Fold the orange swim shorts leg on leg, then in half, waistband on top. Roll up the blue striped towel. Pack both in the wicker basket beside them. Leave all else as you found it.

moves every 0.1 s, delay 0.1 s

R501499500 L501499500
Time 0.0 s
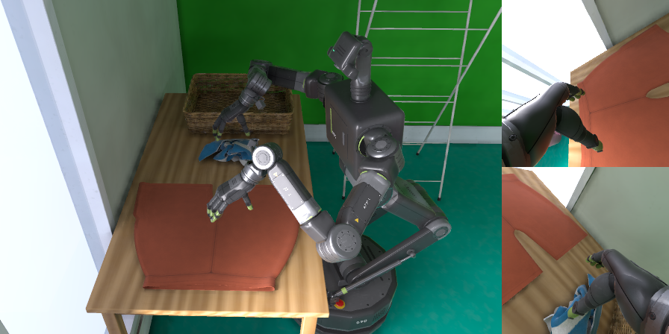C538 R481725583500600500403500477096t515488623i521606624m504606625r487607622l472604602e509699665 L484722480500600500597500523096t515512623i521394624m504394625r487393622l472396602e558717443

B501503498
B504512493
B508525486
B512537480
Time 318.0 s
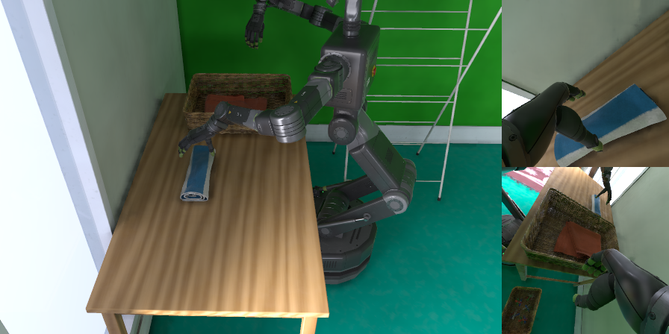C538 R507708762504600508463509407055t515512625i521582626m504582626r487582622l473584609e584679774 L447744581491600500600509497096t515512623i521398625m504394625r487393622l472396602e527674524

L500517499
L501517499
L501518499
L501518499
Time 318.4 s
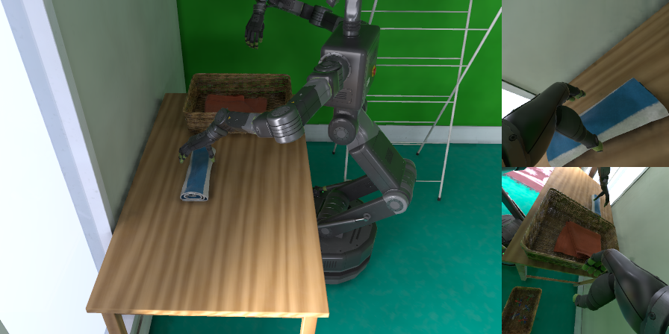C538 R507708762504600508463509407055t515512625i521582626m504582626r487582622l473584609e584679774 L447751580491600500600509497096t515512623i521398625m504394625r487393622l472396602e525675525

L501517499
L501515499500500500500e492501505
L501514499
L500511499
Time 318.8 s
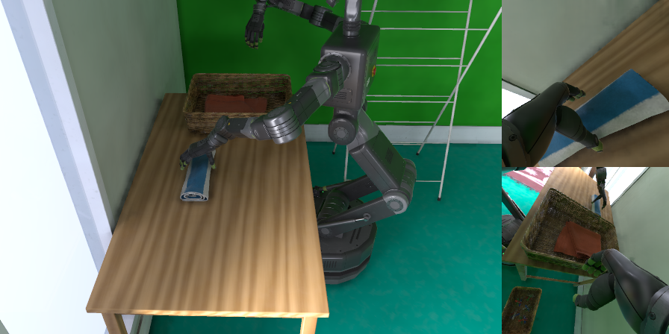C538 R507708762504600508463509407055t515512625i521582626m504582626r487582622l473584609e584679774 L447759580491600500600509497096t515512623i521398625m504394625r487393622l472396602e523676527

L501509499t500497501i500499500m500503500r500503500l500502501
L501504500t500496501m500501500
L501500500t500491503i500503501m500502501r500507500l500504502
L501498500t500497501i500502500m500504500r500503500l500501501
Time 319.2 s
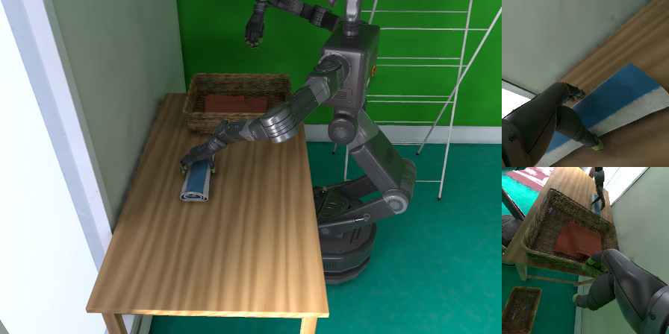C538 R507708762504600508463509407055t515512625i521582626m504582626r487582622l473584609e584679774 L447763580491600500600509497096t515510624i521398625m504395625r487396622l472398603e521677528

L501497500500500501500t500495501i500501500m500502500r500504500l500503502
Lt500501499i500498499l500498499
L501498500500500501500t500498500i500498499m500504500r500505500l500502501
L501498500500500501500t500498500l500504502
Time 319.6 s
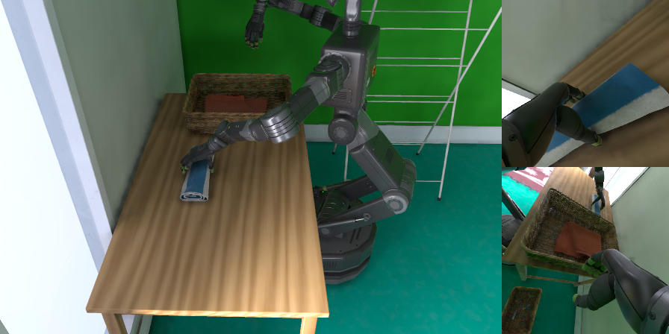C538 R507708762504600508463509407055t515512625i521582626m504582626r487582622l473584609e584679774 L447762580491600500600509497089t515504625i521403627m504398626r487401622l472400605e522677527

L501497500500500502500t500496500i500500499m500504500r500505500
L501497500i500504499m500505500l500504502
L501497500t500498499i500503498r500505500l500504502
L501497500500500501500t500497500i500494498m500505500l500504502
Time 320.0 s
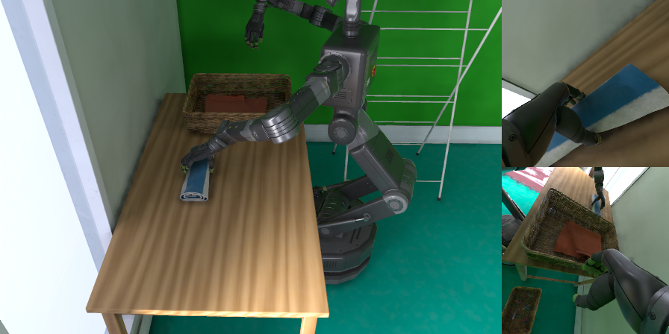C538 R507708762504600508463509407055t515512625i521582626m504582626r487582622l473584609e584679774 L447762580489599500599511497083t515502625i521406627m504402626r487406622l472404606e522677527

L501497501500500502500t500496500i500487498m500505500r500505500l500504502
L501497500t500495500m500505500
L501497500500500501500m500505500r500505500l500504501
L501497500500500501500t500496500m500505500
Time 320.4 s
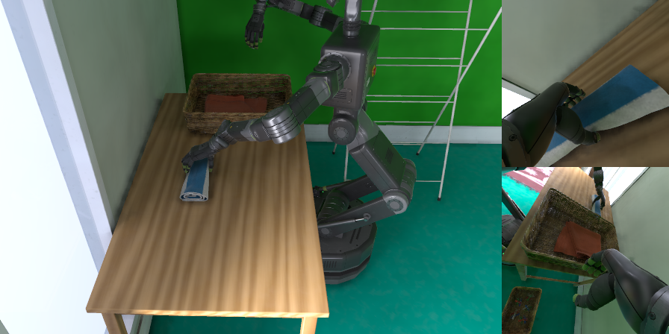C538 R507708762504600508463509407055t515512625i521582626m504582626r487582622l473584609e584679774 L447761580487599500599513497079t515497625i521396625m504409625r487411622l472410609e523676527

L501497500500500502500t500496500m500505500r500505500l500505500
L501497500t500496500m500505500
L501497500t500496500m500505500r500505500l500504500
L501497500500500501500t500496500m500505500r500503500
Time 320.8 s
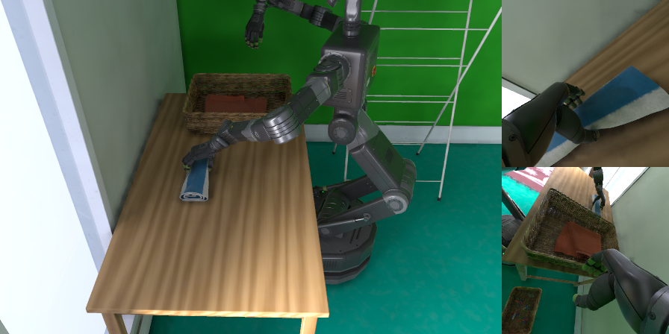C538 R507708762504600508463509407055t515512625i521582626m504582626r487582622l473584609e584679774 L447761580485599500599515497072t515493625i521396625m504415626r487417622l472415609e523676526

L501497500500500502500t500496500m500505500r500505500l500504500
L501497500t500496500m500504500r500503500
L501497500500500501500t500496500m500505500r500505500l500504500
L501497500500500501500l500503500
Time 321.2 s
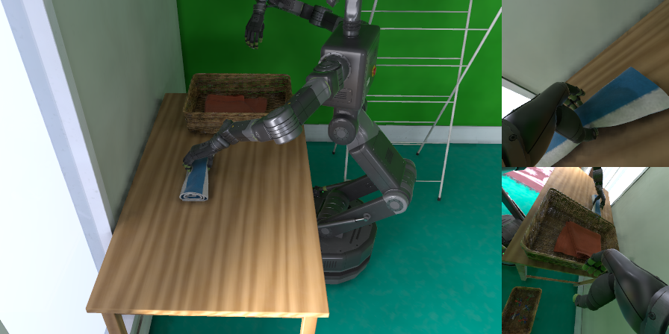C538 R507708762504600508463509407055t515512625i521582626m504582626r487582622l473584609e584679774 L447760580484599500599516497066t515489625i521396625m504421626r487421622l472419609e524676526

L501497500500499502500t500494500m500505500r500505500l500505500
Lt500497500
L501498500500500501500t500494500m500505500r500505500l500505500
L501497500t500497500r500503500
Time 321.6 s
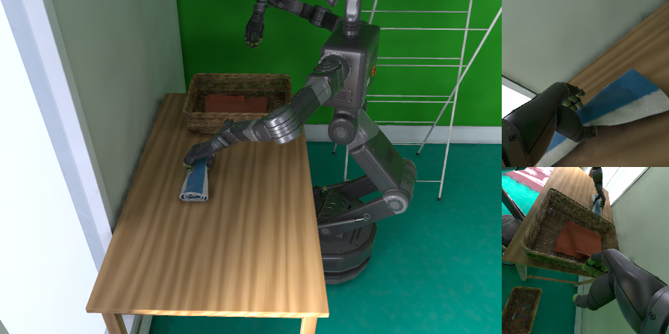C538 R507708762504600508463509407055t515512625i521582626m504582626r487582622l473584609e584679774 L447759580482598500598518498058t515484625i521396625m504426626r487427622l472424609e524676526

L501497501500500501500t500494500m500505500r500504500l500505500
L501497501500500502500t500496500
Lt500496500
L501498500t500496499
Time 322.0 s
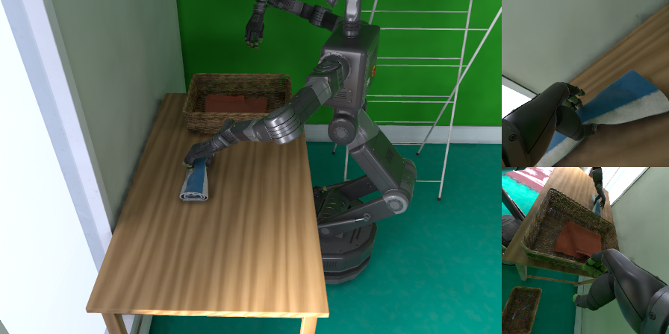C538 R507708762504600508463509407055t515512625i521582626m504582626r487582622l473584609e584679774 L447758580481598500598519498052t515480625i521396625m504430626r487431622l472429609e524676526

L501498500t500496499
Lt500496500m500503499r500502500l500502500
hold
Lt500497500r500502500
Lt500499500i500501501m500501500r500491500l500488500
Lt500493498i500505501m500503499r500487500l500486500
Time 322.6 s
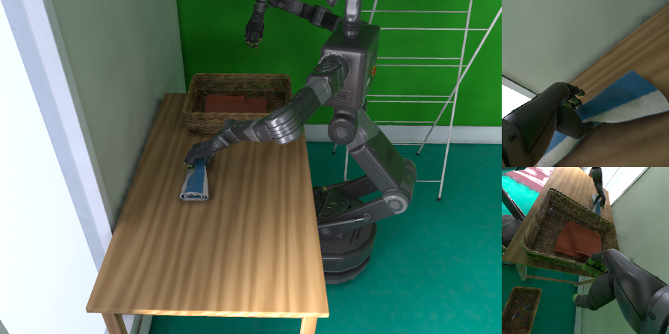C538 R507708762504600508463509407055t515512625i521582626m504582626r487582622l473584609e584679774 L447758580480598500598520498046t515475625i521396625m504433625r487433622l472432609e524676526

Lt501486496i500508502m500505498r500489500l500489500
Lt501483495i500509502m500507498r500496500
hold
Li500504501l500501500
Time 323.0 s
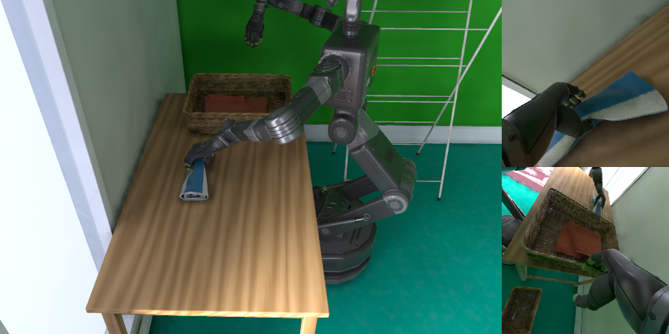C538 R507708762504600508463509407055t515512625i521582626m504582626r487582622l473584609e584679774 L447758580480598500598520498033t516467622i521404627m504434625r487421622l472419610e524676526

hold
hold
hold
L501498500
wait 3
L501492500
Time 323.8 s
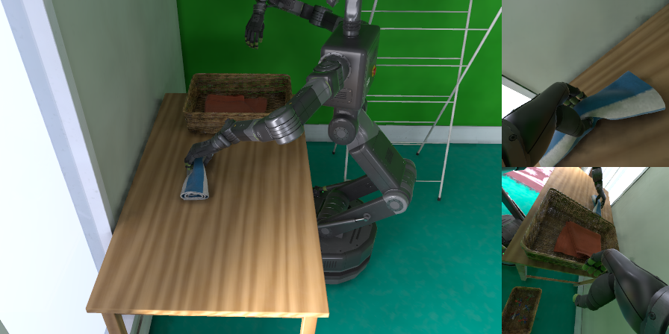C538 R507708762504600508463509407055t515512625i521582626m504582626r487582622l473584609e584679774 L447758580480598500598520497029t516465622i521408628m503434625r487421622l472419610e525676526

L501485501
L502479501500501499500t500493498
L502476501
L503474501500500499500m501506498r500501500
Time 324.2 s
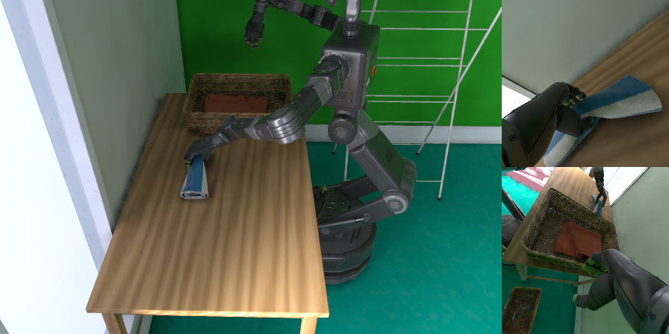C538 R507708762504600508463509407055t515512625i521582626m504582626r487582622l473584609e584679774 L447753580480598501598520497028t516464622i521408628m503434625r487421622l472419610e527675524

L503471502500500498500t500493498i500501500l500501500
L504470502500500497500
L506470504m500507498
L508471506500500497500
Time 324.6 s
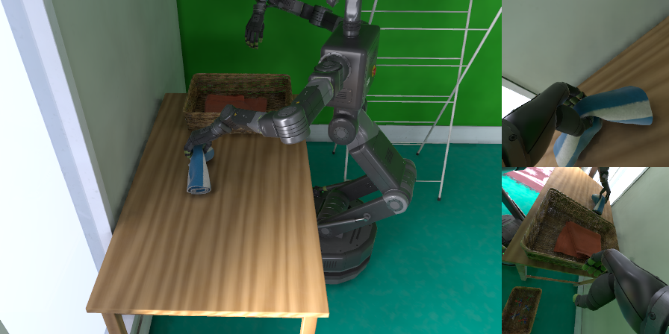C538 R507708762504600508463509407055t515512625i521582626m504582626r487582622l473584609e584679774 L448742580483599501598517497027t517463622i521409628m504434625r487422622l472420609e530673522

L510470508500500497500
L512472509500500496500t499493498r500501500
L514474511500500496500
L514477512500501496500l500501500
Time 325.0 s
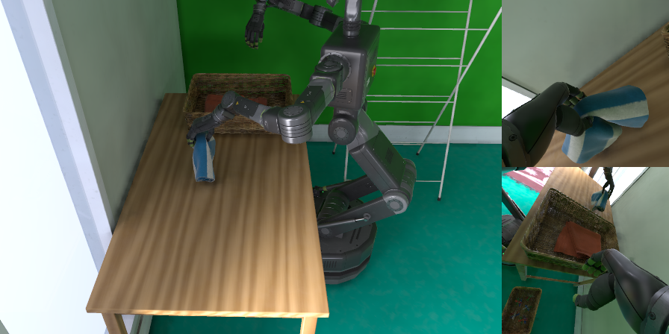C538 R507708762504600508463509407055t515512625i521582626m504582626r487582622l473584609e584679774 L452732583486599501599514497027t517464622i521409628m503435625r487422622l472420609e533672521

L513479511500500497500
L512483509500500497500
L510486509
L506492505
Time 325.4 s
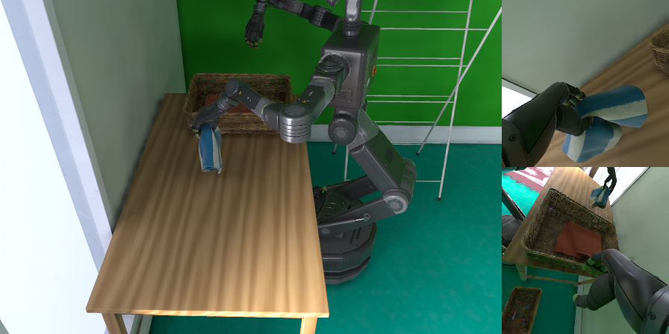C538 R507708762504600508463509407055t515512625i521582626m504582626r487582622l473584609e584679774 L457723587491600501600509497027t517463622i521409628m503434625r487423622l472421609e532672521

L503496502500500499500
hold
L500499500
Li500501500
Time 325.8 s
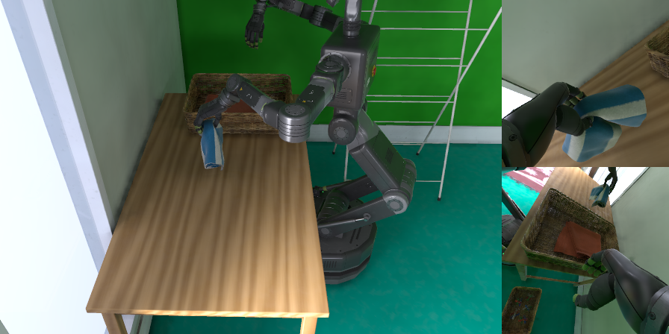C538 R507708762504600508463509407055t515512625i521582626m504582626r487582622l473584609e584679774 L459720589493600501600507497027t517463622i521409628m503435625r487423622l472421609e532672521

hold
hold
Lm501507498
hold
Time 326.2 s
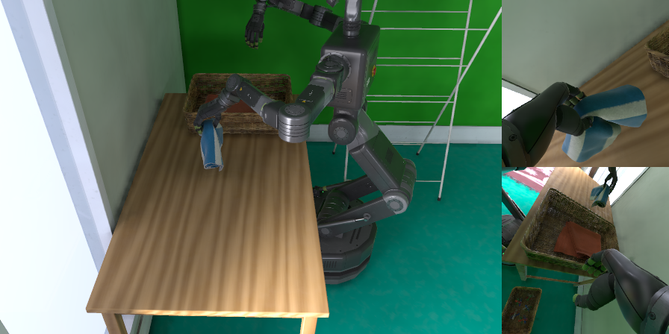C538 R507708762504600508463509407055t515512625i521582626m504582626r487582622l473584609e584679774 L459721589493600501600507497026t517463622i521410628m503435625r487423622l472421609e532672521

Lt500492497
hold
hold
hold
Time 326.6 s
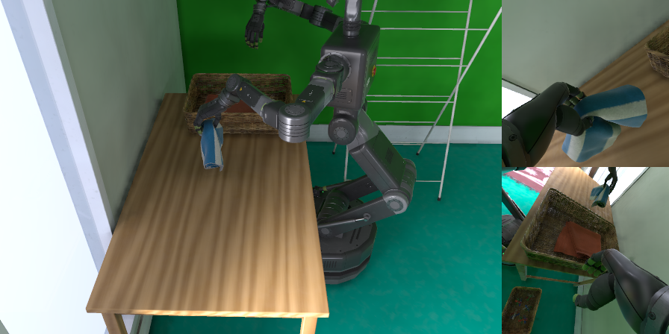C538 R507708762504600508463509407055t515512625i521582626m504582626r487582622l473584609e584679774 L459721589493600501600507497026t517463622i521410628m504435625r487423622l472421609e532672521

hold
hold
L504492503
L507486505500500499500
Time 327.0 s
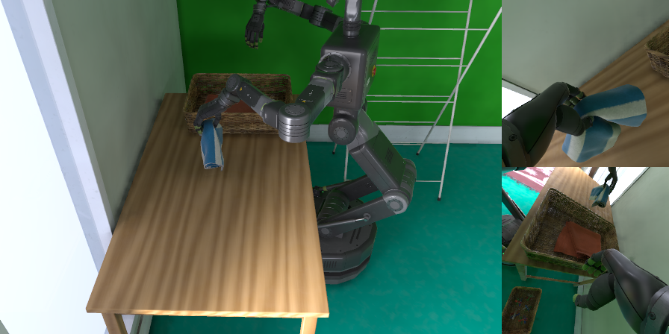C538 R507708762504600508463509407055t515512625i521582626m504582626r487582622l473584609e584679774 L459721589493600501600507497026t517463622i521410628m504435625r487423622l472421609e532672521

L509482508
L510481509499500499500
L511480510499500498500
L511479511
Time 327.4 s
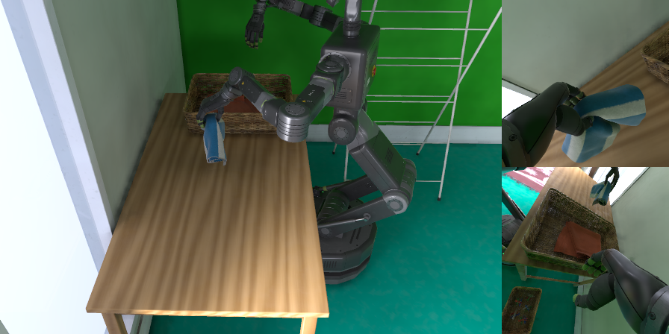C538 R507708762504600508463509407055t515512625i521582626m504582626r487582622l473584609e584679774 L462715591494600500600506497026t517463622i521410628m504435625r487423622l472421609e531671522

L512478513500500498500
L513479514500500498500
L513480516500500497500
L514482517500500497500
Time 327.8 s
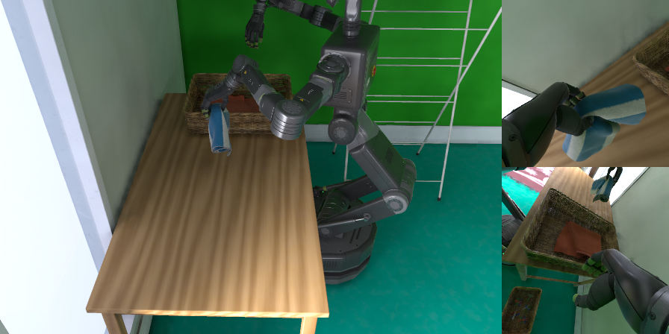C538 R507708762504600508463509407055t515512625i521582626m504582626r487582622l473584609e584679774 L467706597496600500600504497026t518463622i521410628m504435625r487423622l472421609e527670524

Re499500500 L514485520500500498500e483491511
L515489522500500497500
L515490524500500497500
L516492526500500497500
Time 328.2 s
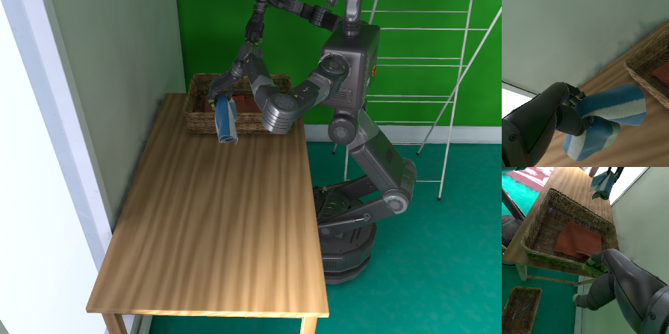C538 R507708762504600508463509407055t515512625i521582626m504582626r487582622l473584609e584679774 L472701603499600500600501497026t518463622i521410628m504435625r487423622l472421609e520667529

L516492529500500497500
L516492532500500497500
L516492535500500497500
L517493536500500497500e473485535
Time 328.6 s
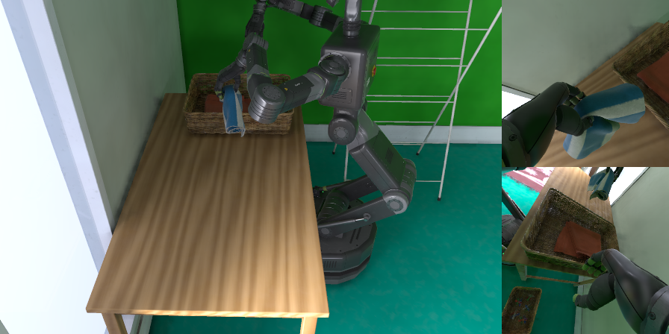C538 R507708762504600508463509407055t515512625i521582626m504582626r487582622l473584609e584679774 L479697616504600500600496497026t518463622i521410628m504435625r487423622l472421609e509663538

L517494538500500497500e474484536
L517495539500500497500e476483540
L517495540500500496500e477486543
L517496540500500496500e481484544
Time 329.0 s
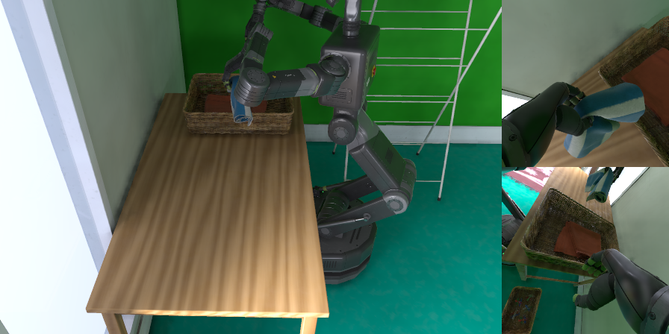C538 R507708762504600508463509407055t515512625i521582626m504582626r487582622l473584609e584679774 L485696630508600499600492497026t518463622i521410628m504435625r487423622l472421609e498657554

L516497539500500496500e487479542
L516498539500500496500e489483544
L516498540501500497500e492484545
L516500540501501496500e496482543
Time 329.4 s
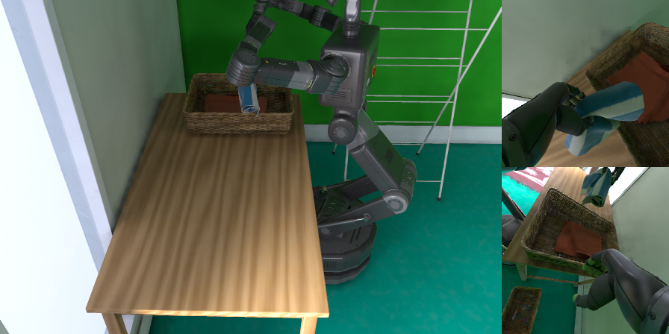C538 R507709762504600508463509407055t515512625i521582626m504582626r487582622l473584609e584679774 L492695647513599499599487497026t518463622i521410628m504435625r487423622l472421609e492650572

L515501541501500496500e498483543
L515501542501500496500
L515502541500500496500
L514503541500500496500
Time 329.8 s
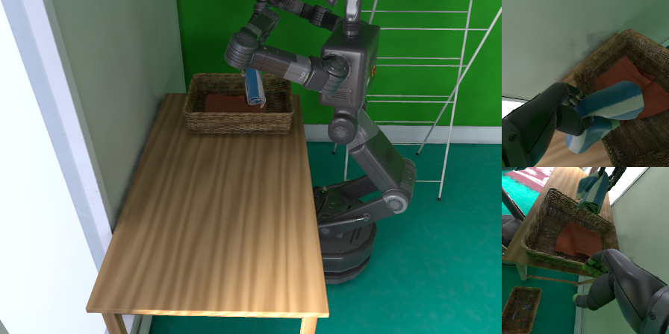C538 R507708763504600508463508407055t515512625i521582626m504582626r487582622l473584609e584679774 L499695667519598499598481497026t518463622i521410628m504435625r487423622l472421609e491643591

L512504538501500496500
L511505534501500496500
L510505528501500496500
L510506524500500496500e504503525
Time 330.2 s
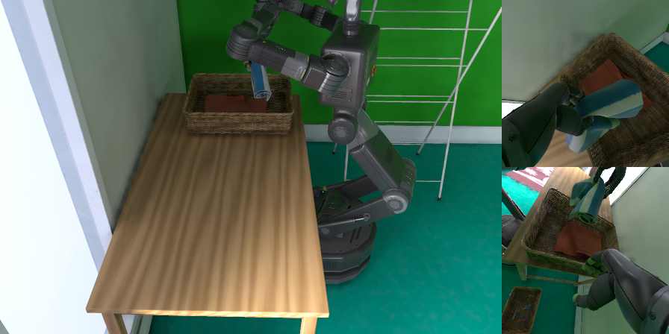C538 R507708763504600508463508407055t515512625i521582626m504582626r487582622l473584609e584679774 L504697682524597499597476497026t518463622i521410628m504435625r487423622l472421609e491645608

L508509520500500496500
L507513517500500496500
L505520513501500496500
L505527510501500496500
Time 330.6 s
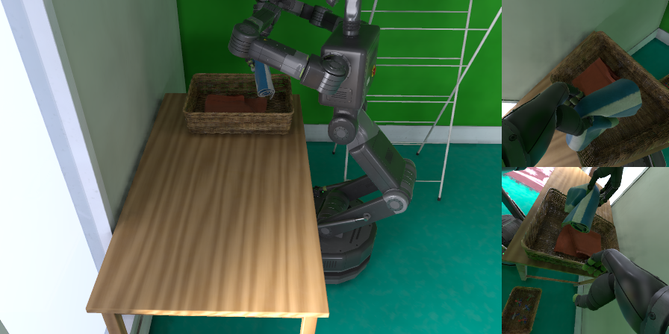C538 R507708763504600508463508407055t515512625i521582626m504582626r487582622l473584609e584679774 L508701693530595498595470497026t518463622i521410628m504435625r487423622l472421609e492647617

L503529506501500496500
L502528503500500496500
L501524501500500496500
L501522499500500496500
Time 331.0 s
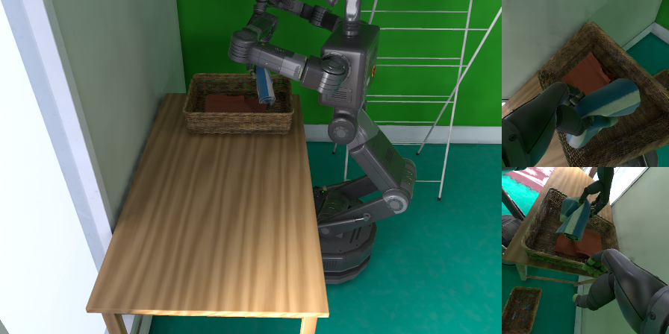C538 R507708763504600508463508407055t515512625i521582626m504582626r487582622l473584609e584679774 L510713696536593498593464497026t518463622i521410628m504435625r487423622l472421609e491655621

L500521498501500497500
L499520498501500498500
L500517499500500498500
L500515499500499497500
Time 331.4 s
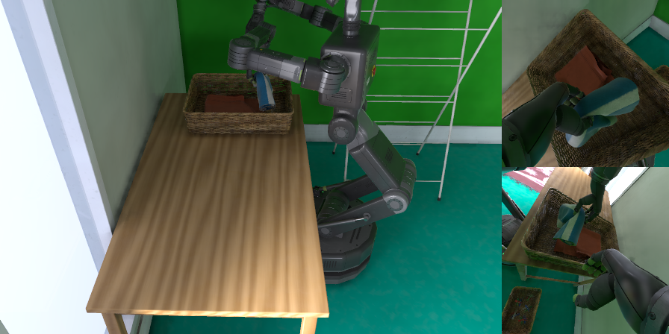C538 R507708763504600508463508407055t515512625i521582626m504582626r487582622l473584609e584679774 L510723696540592498592460496026t518463622i521410628m504435625r487423622l472421609e490661620

L500508499
hold
hold
L501499498
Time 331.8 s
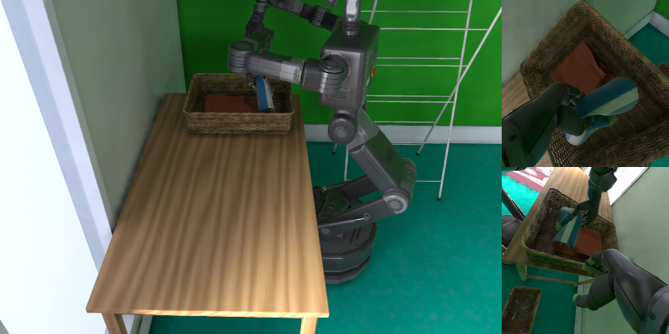C538 R507708763504600508463508407055t515512625i521582626m504582626r487582622l473584609e584679774 L510727696542591499591458497026t518463622i521410628m504435625r487423622l472421609e490664620

hold
hold
hold
hold
hold
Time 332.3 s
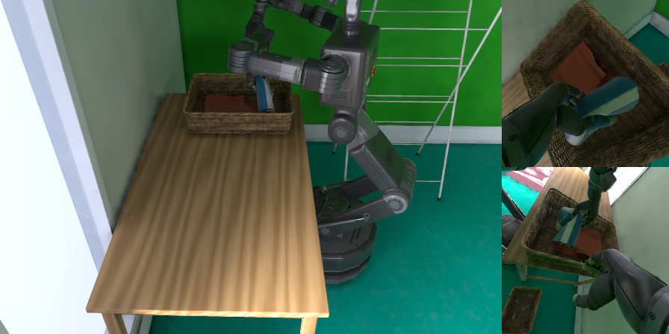C538 R507708763504600508463508407055t515512625i521582626m504582626r487582622l473584609e584679774 L510727696542591499591458497026t518463622i521410628m504435625r487423622l472421609e490664620

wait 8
L502501499
L503504499
L504506499500500499500
L504507499
L505509499500500499500
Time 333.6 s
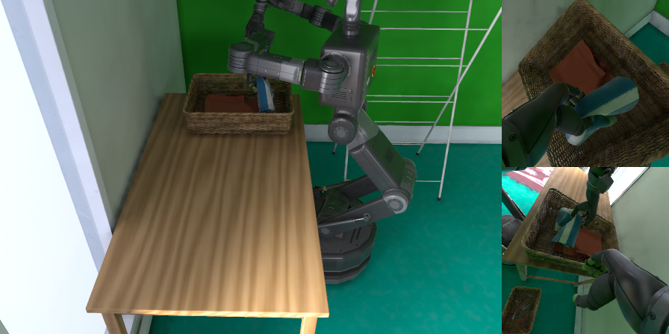C538 R507708763504600508463508407055t515512625i521582626m504582626r487582622l473584609e584679774 L511729696543590499590457497026t518463622i521410628m504435625r487423622l472421609e490665621

L506510498
L506511498500501499500
L505511499
L506511499500500498500
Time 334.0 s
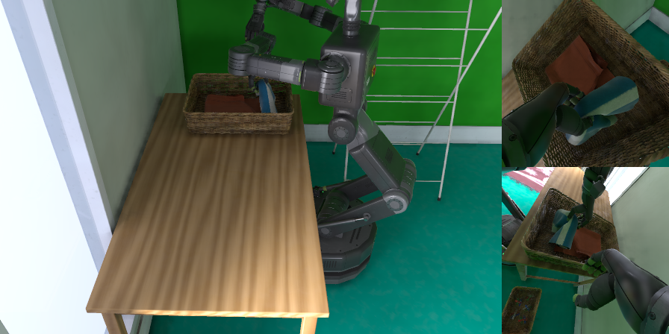C538 R507708763504600508463508407055t515512625i521582626m504582626r487582622l473584609e584679774 L513733696543590498590457497026t518463622i521410628m504435625r487423622l472421609e490668621

L506511498
L506511498
L506511499501500499500
L505509499
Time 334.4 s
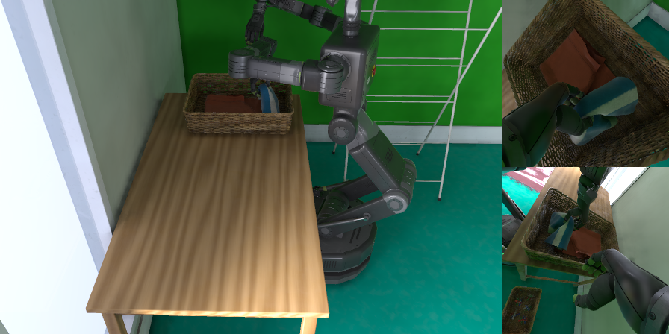C538 R507708763504600508463508407055t515512625i521582626m504582626r487582622l473584609e584679774 L515738696545589498589455497026t518463622i521410628m504435625r487423622l472421609e490672622

L504508498500500499500
L504507499500500499500
L504506499
hold
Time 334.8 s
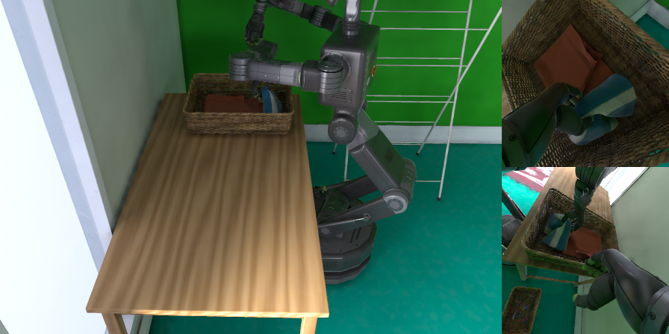C538 R507708763504600508463508407055t515512625i521582626m504582626r487582622l473584609e584679774 L517742696546589498588454497026t518463622i521410628m504435625r487423622l472421609e490674622

hold
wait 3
L500498498
hold
L500499498
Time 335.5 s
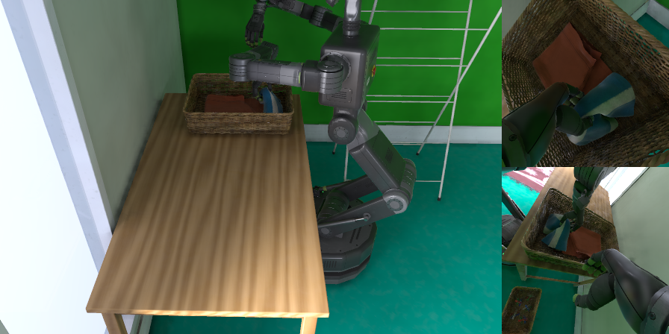C538 R507708763504600508463508407055t515512625i521582626m504582626r487582622l473584609e584679774 L517743696547588498588453497026t518463622i521410628m504435625r487423622l472421609e490675622

L500499498
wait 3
L501500499
L502502499
L503503499
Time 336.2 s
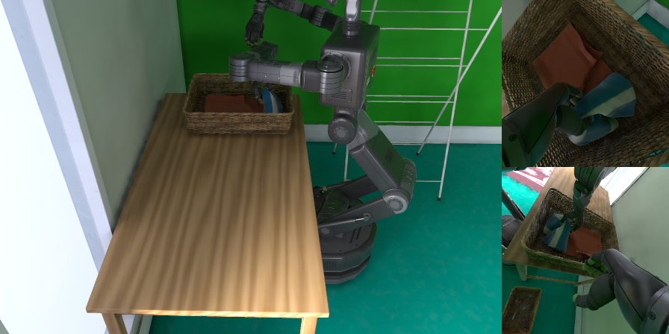C538 R507708763504600508463508407055t515512625i521582626m504582626r487582622l473584609e584679774 L517743696547588498588453497026t518463622i521410628m504435625r487423622l472421609e490675622

L503504499
L503504499
L504504499
L504504499500500501500
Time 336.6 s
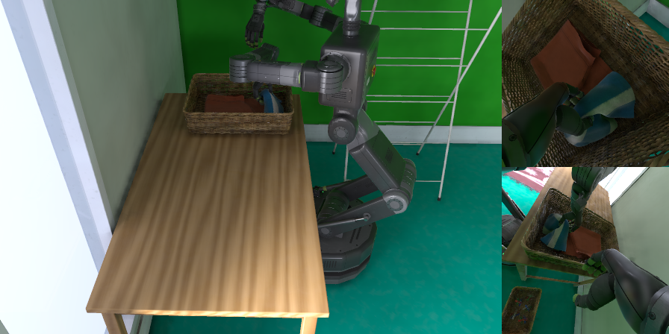C538 R507708763504600508463508407055t515512625i521582626m504582626r487582622l473584609e584679774 L518745696547588498588453497026t518463622i521410628m504435625r487423622l472421609e490676623

L503504498
L503504498
L503504499
L503505499
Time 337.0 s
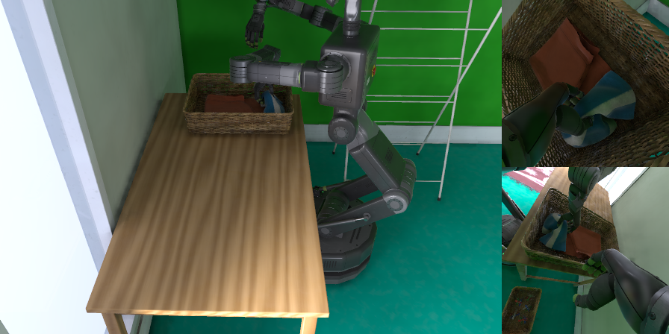C538 R507708763504600508463508407055t515512625i521582626m504582626r487582622l473584609e584679774 L520748696546589498589454497026t518463622i521410628m504435625r487423622l472421609e491677623

L503505499
L503504499
L503504499500500501500
L503504499
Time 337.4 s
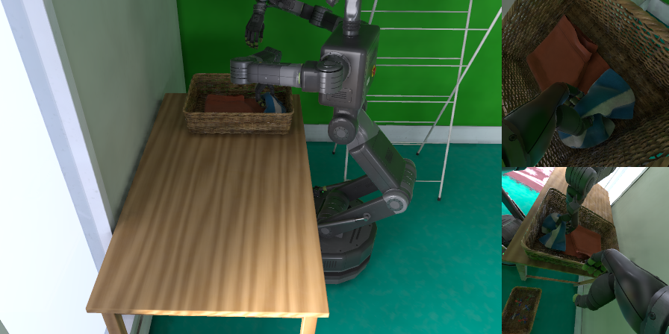C538 R507708763504600508463508407055t515512625i521582626m504582626r487582622l473584609e584679774 L521750696546589498589454497026t518463622i521410628m504435625r487423622l472421609e491679624

L504504498
L504504498
L504505499
L503505499501500501500
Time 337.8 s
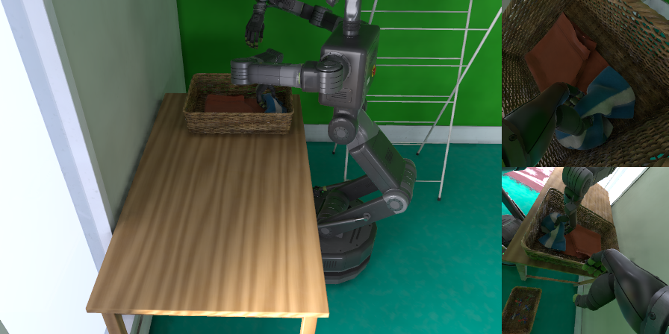C538 R507708763504600508463508407055t515512625i521582626m504582626r487582622l473584609e584679774 L522752696545589498589455497026t518463622i521410628m504435625r487423622l472421609e491680625

L503504499
L503504499
L503504499
L502503499
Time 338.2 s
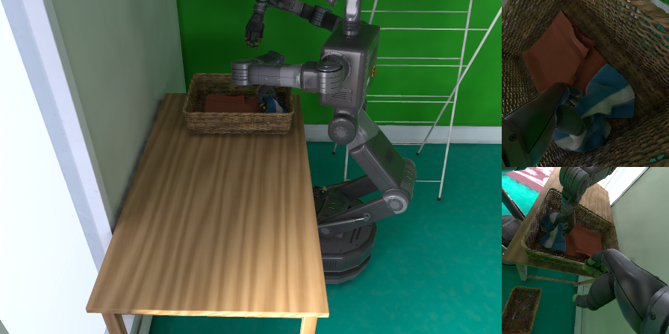C538 R507708763504600508463508407055t515512625i521582626m504582626r487582622l473584609e584679774 L523754696544590498590456497025t518463622i521410628m504435625r487423622l472421609e492681625

hold
hold
L501498499502500500500
L501497500504500501500
L500495500506499502500e498496495
